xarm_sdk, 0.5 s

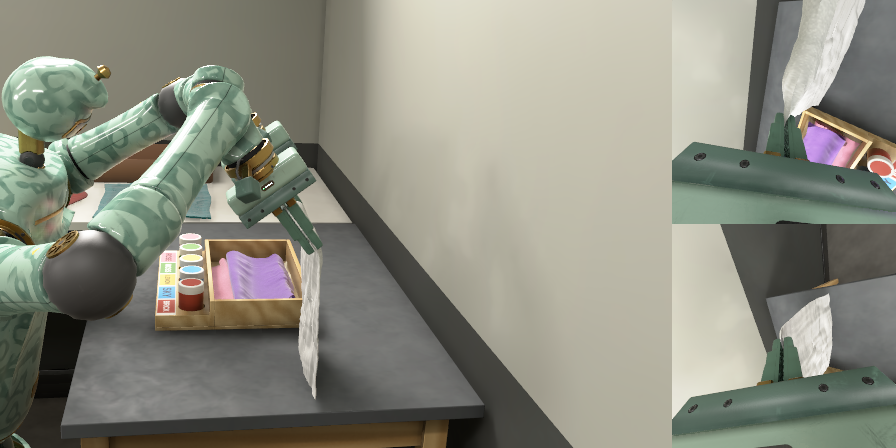R 582 -273 243, 60 0 -80, -80 0 -60, 3. L 585 -75 243, 59 0 -80, -80 1 -59, 3. Base. Camera 402 -1280 585, 20 94 -29, 98 -19 6
right.set_servo_cartesian([582.0, -272.9, 243.1, -143.0, 0.1, -90.1])
right.set_gripper_position(20)
left.set_servo_cartesian([585.0, -75.5, 243.1, -143.5, 0.2, -90.4])
left.set_gripper_position(21)
base.move(0.0, 0.0, 0.0)

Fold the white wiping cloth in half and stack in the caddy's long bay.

right.set_servo_cartesian([558.8, -250.0, 308.0, -134.5, 0.0, -90.1])
right.set_gripper_position(11)
left.set_servo_cartesian([561.9, -53.2, 307.7, -134.9, 0.3, -90.4])
left.set_gripper_position(38)
base.move(-0.2, 0.0, 0.0)
